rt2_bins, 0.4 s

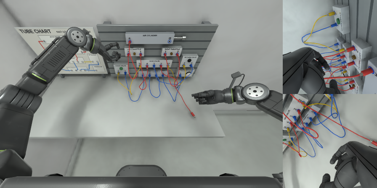R 432 -239 218, -1 99 -11, 58 -8 -81, 14, tips 14 21 91, 14 58 92, 5 37 62, -8 34 56, -18 33 50. L 645 104 318, 46 -89 -2, 5 0 100, 14, tips 14 -21 90, 14 -58 92, 6 -36 63, -8 -34 55, -18 -33 50. Base. Head 0 52. Camera 129 -1 612, 62 0 -78, 0 -100 0

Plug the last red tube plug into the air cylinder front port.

0 128 128 128 128 128 128 209 128 128 128 128 128 128 128 128 128 128 128 128 128 128 128 42 120 126 127 127 83 210 128 128 128 128 128 128 128 128 128 128 128 128 128 128 128 128 128 128 128 128
